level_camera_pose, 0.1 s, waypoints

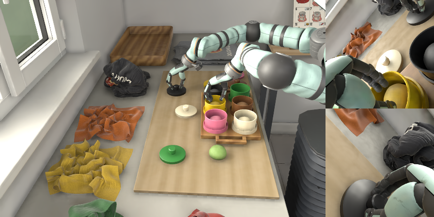R 29 654 1216, 0 100 0, -99 0 11, 18, tips 12 25 104, 20 54 105, 5 56 105. L 171 601 1016, 0 100 -1, 99 0 -11, 24, tips 13 -22 105, 20 -57 106, 6 -60 106. Base. Camera 690, -3 53 85, 100 5 0
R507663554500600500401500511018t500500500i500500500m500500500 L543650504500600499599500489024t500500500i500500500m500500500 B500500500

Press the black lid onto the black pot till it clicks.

R507663554500600500400500510004t500508498i499496499m500497499 L543649504500600500599500489025t500501500i500499500m500501500
